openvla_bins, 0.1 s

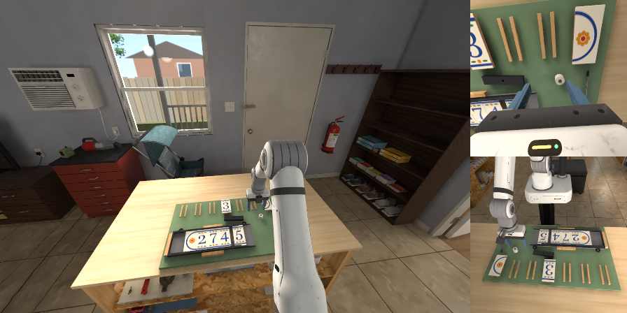R 116 284 865, 0 88 47, 99 -5 11, 72. Camera 749, 0 -88 -48

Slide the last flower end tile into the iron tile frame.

141 120 143 127 129 129 168
